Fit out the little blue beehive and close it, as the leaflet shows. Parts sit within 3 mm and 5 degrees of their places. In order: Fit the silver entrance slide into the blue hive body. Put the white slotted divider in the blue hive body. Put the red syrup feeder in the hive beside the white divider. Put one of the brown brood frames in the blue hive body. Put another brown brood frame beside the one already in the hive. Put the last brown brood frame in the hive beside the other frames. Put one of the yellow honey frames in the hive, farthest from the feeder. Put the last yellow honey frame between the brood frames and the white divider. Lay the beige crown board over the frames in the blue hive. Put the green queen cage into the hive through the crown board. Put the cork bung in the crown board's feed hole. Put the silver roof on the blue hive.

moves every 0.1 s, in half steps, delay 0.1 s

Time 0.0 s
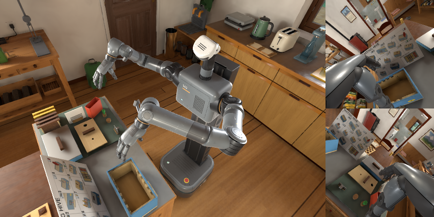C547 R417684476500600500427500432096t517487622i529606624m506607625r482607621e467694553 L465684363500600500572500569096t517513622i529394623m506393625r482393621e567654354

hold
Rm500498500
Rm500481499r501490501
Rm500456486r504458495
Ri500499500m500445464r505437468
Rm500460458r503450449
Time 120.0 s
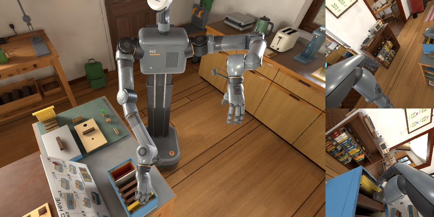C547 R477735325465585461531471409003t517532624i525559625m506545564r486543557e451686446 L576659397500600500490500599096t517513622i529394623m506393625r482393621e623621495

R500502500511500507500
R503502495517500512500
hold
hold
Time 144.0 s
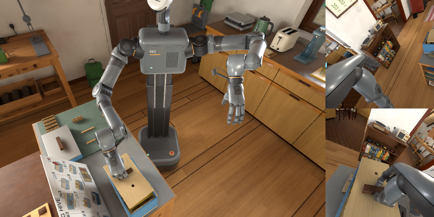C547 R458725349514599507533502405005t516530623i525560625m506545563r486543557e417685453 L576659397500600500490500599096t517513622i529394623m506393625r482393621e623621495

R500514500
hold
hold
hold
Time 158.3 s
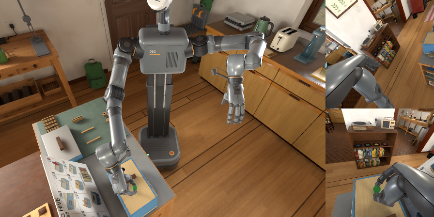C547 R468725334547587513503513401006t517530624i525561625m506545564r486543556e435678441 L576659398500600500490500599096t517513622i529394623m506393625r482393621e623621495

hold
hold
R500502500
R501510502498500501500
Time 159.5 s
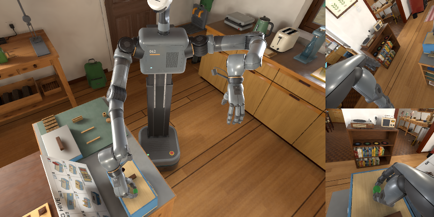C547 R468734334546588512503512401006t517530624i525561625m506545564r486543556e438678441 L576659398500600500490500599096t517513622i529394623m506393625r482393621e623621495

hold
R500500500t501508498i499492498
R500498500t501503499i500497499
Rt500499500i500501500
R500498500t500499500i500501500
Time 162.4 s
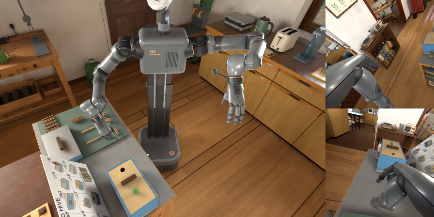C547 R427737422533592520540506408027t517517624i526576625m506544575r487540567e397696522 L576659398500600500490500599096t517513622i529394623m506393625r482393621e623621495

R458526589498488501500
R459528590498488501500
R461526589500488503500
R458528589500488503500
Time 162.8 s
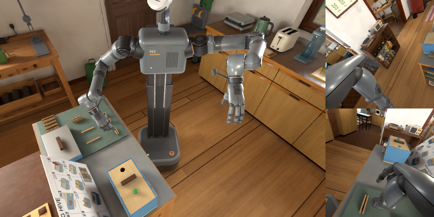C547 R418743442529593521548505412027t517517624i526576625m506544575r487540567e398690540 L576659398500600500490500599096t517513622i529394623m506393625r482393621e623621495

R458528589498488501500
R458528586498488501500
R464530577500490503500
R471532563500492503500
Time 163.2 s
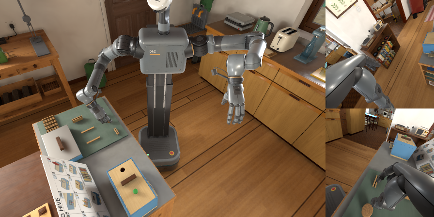C547 R409749461526594522555505416027t517517624i526576625m506544575r487540567e402684552 L576659398500600500490500599096t517513622i529394623m506393625r482393621e623621495

R481530540
R491522515500498500500
R497514502
R500504500
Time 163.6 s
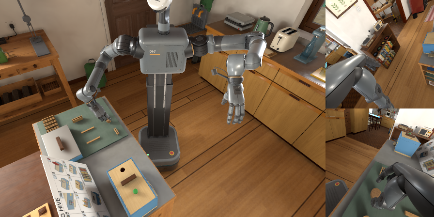C547 R406754467525594522557505418027t517517624i526576625m506544575r487540567e403683554 L576659398500600500490500599096t517513622i529394623m506393625r482393621e623621495

hold
hold
R500510500
R500520497
R499524496
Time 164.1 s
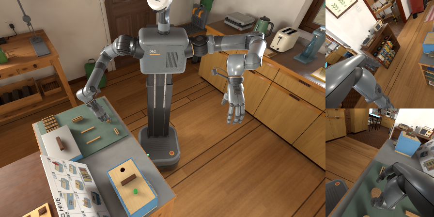C547 R406755467525594523557505418027t517517624i526576625m506544575r487540567e403683554 L576659398500600500490500599096t517513622i529394623m506393625r482393621e623621495

R499524498
R500520500
R500514500
R500508500
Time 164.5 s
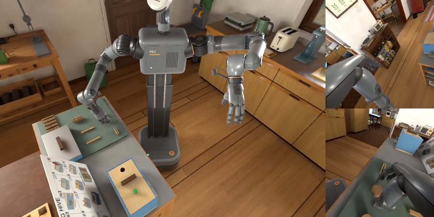C547 R406760466525594523557505418027t517517624i526576625m506544575r487540567e404685552 L576659398500600500490500599096t517513622i529394623m506393625r482393621e623621495

hold
hold
Rt500504500i500496500
Rt500506500i499494500
Ri499494500
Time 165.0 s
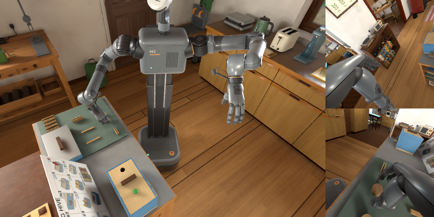C547 R406761466525594523557505418024t517518624i526574625m506544575r487540567e404685552 L576659398500600500490500599096t517513622i529394623m506393625r482393621e623621495

Rt500505500i499494500
Rt500505500i499494500
Rt500505500i499493500
Rt500502499i500496499
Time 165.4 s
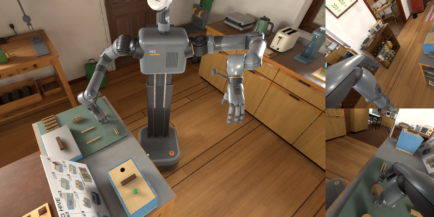C547 R406761466525594523557505418016t517523624i525567626m506544575r487540567e404685552 L576659398500600500490500599096t517513622i529394623m506393625r482393621e623621495

Rt501506498i500493497m500500499r500500499
Rt501510497i499490496m500500497r500500497
Rt501512498i499490497
R500498500t502511498m500500497r500500497
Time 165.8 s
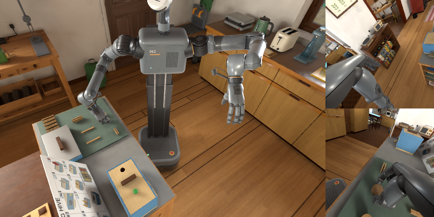C547 R406761466525594523557505418014t516524623i525565625m506544573r487540565e404685552 L576659398500600500490500599096t517513622i529394623m506393625r482393621e623621495

R500486500m500500497r500500497
R502474496m500500497r500500497
R510460480
R519450460m500500497r500500497
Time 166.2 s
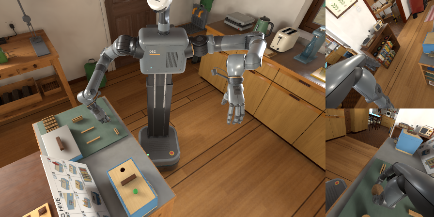C547 R406757466525594523557505418014t516524623i525566625m506544569r487540561e403684552 L576659398500600500490500599096t517513622i529394623m506393625r482393621e623621495

R527452438
R534458420501498502500
R536462410m500500497r500501498
R535464409
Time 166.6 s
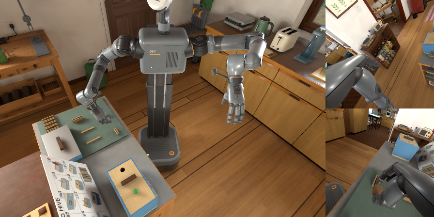C547 R413747450524594523557506418014t516524623i525566625m506544567r487540559e397687541 L576659398500600500490500599096t517513622i529394623m506393625r482393621e623621495

R536466410
R538466412m500501499r500501499
R539468411
R538472409499502498500
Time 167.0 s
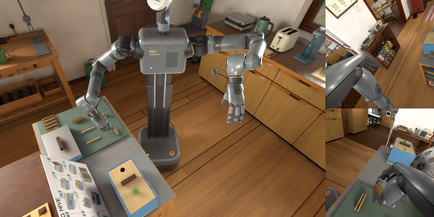C547 R420740433524594523557506418014t516524623i525566625m506544564r487541557e393691528 L576659398500600500490500599096t517513622i529394623m506393625r482393621e623621495

R537472408
R537472408
R538474409e512512409
R538474409
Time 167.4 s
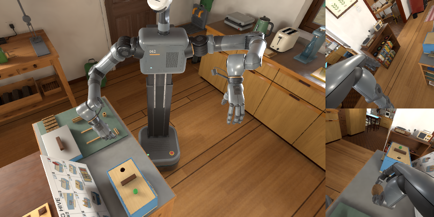C547 R428734412525594523557505418014t516524623i525566625m506545564r487542556e392694508 L576659398500600500490500599096t517513622i529394623m506393625r482393621e623621495

R540474408497500500500
R538476406
R538480406
R538482406
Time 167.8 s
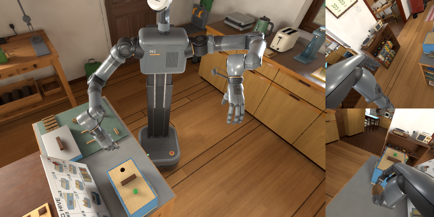C547 R438728389525594523557505418014t516524623i525566625m506545564r487542556e399693481 L576659398500600500490500599096t517513622i529394623m506393625r482393621e623621495

R538482406497502500500
R538484409
R532494421
R526506439
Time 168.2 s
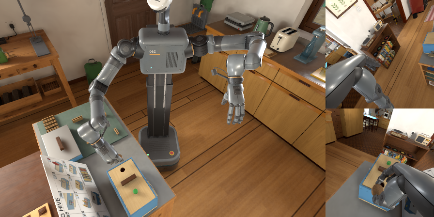C547 R447725369525594523557504418014t516524623i525566625m506545564r487542556e408688462 L576659397500600500490500599096t517513622i529394623m506393625r482393621e623621495

R514514463
R505518486
hold
R498504501
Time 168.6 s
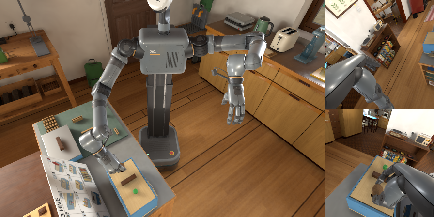C547 R450728362525594522557504418014t516524623i525566625m506545564r487542556e412687458 L576659397500600500490500599096t517513622i529394623m506393625r482393621e623621495

hold
hold
hold
R500504500498502501500
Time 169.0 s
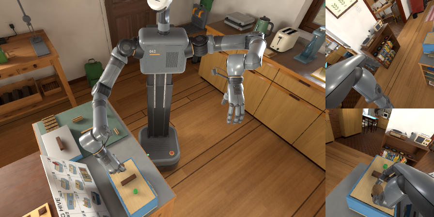C547 R449728362525594522557504418014t516524623i525566625m506545564r487542556e412687458 L576659398500600500490500599096t517513622i529394623m506393625r482393621e623621495

R500508500
R500510500t503511498r500501500
R500512500
R500512500
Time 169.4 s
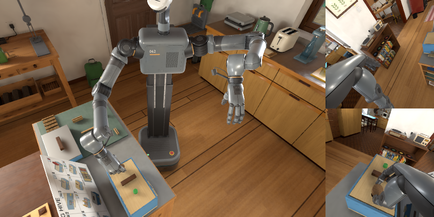C547 R449730361525595521556504417014t516524623i525566625m506545564r486542556e412688458 L576659398500600500490500599096t517513622i529394623m506393625r482393621e623621495

R500512500498502501500
R500510500
R500510503
R498510501
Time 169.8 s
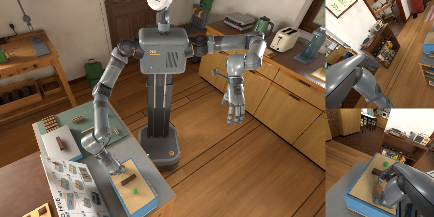C547 R449732361525595520555503417014t517525623i525566625m506545564r486543556e412688459 L576659397500600500490500599096t517513622i529394623m506393625r482393621e623621495

R500512500
hold
R500500500
hold
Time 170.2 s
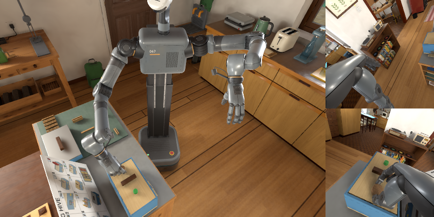C547 R449734362524595520555504417014t517525624i525566625m506545564r486543556e413689459 L576659398500600500490500599096t517513622i529394623m506393625r482393621e623621495

hold
hold
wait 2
Rt501508498i499491498
R500498500t501503499i500497499
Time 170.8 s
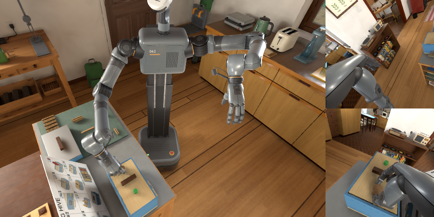C547 R449734361524595520555503417014t517525624i525566625m506545564r486543556e413689459 L576659398500600500490500599096t517513622i529394623m506393625r482393621e623621495

Rt500499500i500501500
R500496500t500499500
Rt500498500i500502500
R500494500t500498500i500502500
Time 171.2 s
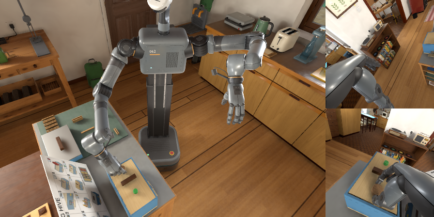C547 R449733361524595520555503417017t517523623i525567625m506545564r486543556e413689459 L576659398500600500490500599096t517513622i529394623m506393625r482393621e623621495

R500484500t500498500i500502500
R498470501t500499500i500502500m500499504r500499503
R489456506500504500500i500502500m500499507r500498506
R477450513500512500500m500499507r500497507
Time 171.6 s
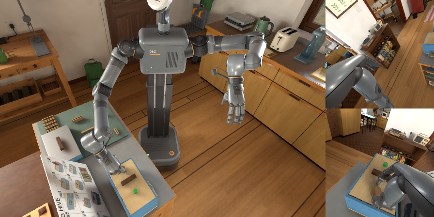C547 R449730361524595520555503417019t517521623i526570625m506545565r486543557e412688459 L576659398500600500490500599096t517513622i529394623m506393625r482393621e623621495

R457466523501520502500m500500506r500499506
R441486531501530502500m500500504r500500504
R432500536501534502500m500500503
R429506536502536503500t500501500
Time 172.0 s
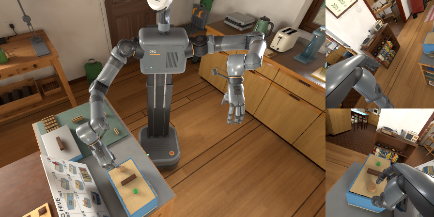C547 R440722366526595516542504409020t517521623i526571625m506544573r487540565e405689466 L576659398500600500490500599096t517513622i529394623m506393625r482393621e623621495

R429506536502536503500r500500501
R429506536501536502500
R429508536501534504500
R430508537501536504500
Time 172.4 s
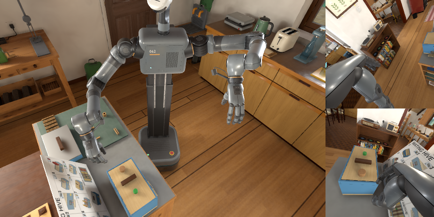C547 R424723373528595509515505401019t517522623i526571625m506544575r487541566e398692480 L576659398500600500490500599096t517513622i529394623m506393625r482393621e623621495

R432510536502536503500
R430514534502536503500
R429514536501536504500
R430514537501534504500
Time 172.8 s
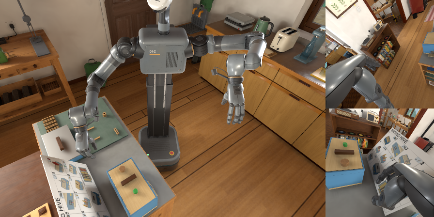C547 R407726382527596502484506402019t517522623i526571625m506544575r487541567e395694495 L576659398500600500490500599096t517513622i529394623m506393625r482393621e623621495

R429514536501534504500
R430514534501536504500
R430514534502536503500
R429514536502536503500
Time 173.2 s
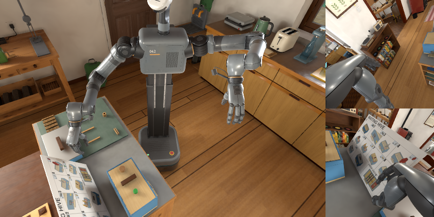C547 R391729390524597495457506410019t517522623i526571625m506544575r487541567e395696504 L576659398500600500490500599096t517513622i529394623m506393625r482393621e623621495

R429516536501536504500
R430516537501536504500
R432518536501536504500
R430520534501536504500
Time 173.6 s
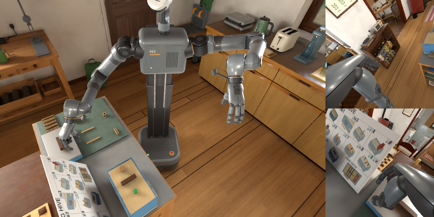C547 R377732397520598491437505423019t517522623i526571625m506544575r487541567e396698509 L576659398500600500490500599096t517513622i529394623m506393625r482393621e623621495

R430522534500536503500
R430522534501536504500
R430524534502536503500
R430522534502536503500
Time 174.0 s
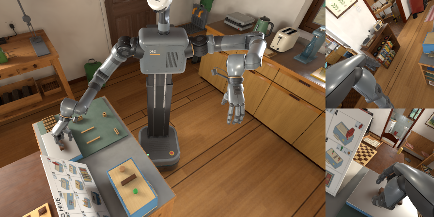C547 R361737405514598486418504443019t517522623i526571625m506544575r487541567e399700512 L576659398500600500490500599096t517513622i529394623m506393625r482393621e623621495

R438526531501532504500
R449528525500526503500
R468526515500516503500
R485522507501508502500
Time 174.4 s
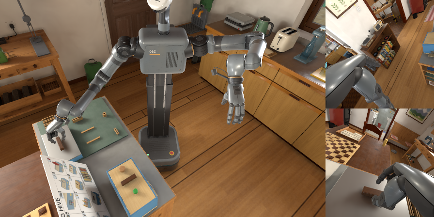C547 R347742412509598484407503464019t517522623i526571625m506544575r487541567e401701512 L576659398500600500490500599096t517513622i529394623m506393625r482393621e623621495

hold
hold
R502500499
hold
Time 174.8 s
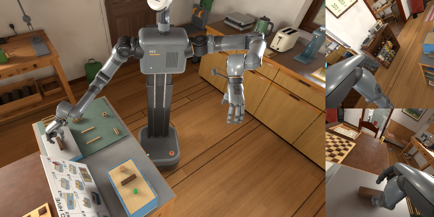C547 R345745413507598484405502468019t517522623i526571625m506544575r487541567e401702511 L576659398500600500490500599096t517513622i529394623m506393625r482393621e623621495

R501502502
R501508504498500501500
R499518506497502502500
R499522506
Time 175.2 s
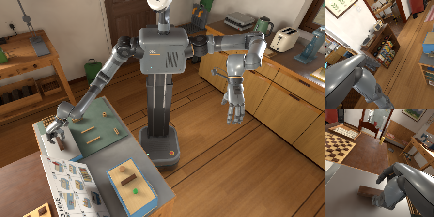C547 R345747413507598483405501468019t517522623i526571625m506544575r487541567e402702512 L576659398500600500490500599096t517513622i529394623m506393625r482393621e623621495

R500522503
R498522501
R500516500
R500508500
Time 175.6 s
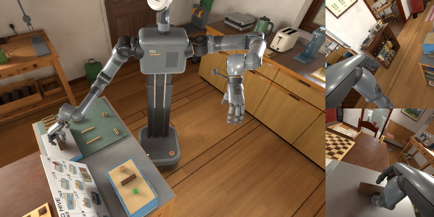C547 R345752414506598483405501468019t517522623i526571625m506544575r487541567e404703512 L576659398500600500490500599096t517513622i529394623m506393625r482393621e623621495

hold
hold
hold
Rt500504500i499495500
hold
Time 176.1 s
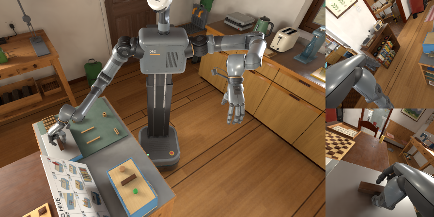C547 R345752414506598483405501468019t517522623i526571625m506544575r487541567e404703512 L576659398500600500490500599096t517513622i529394623m506393625r482393621e623621495

Rt500504500i499494500
Rt500504500i499494500
Rt500504500i500494500
Ri500499499
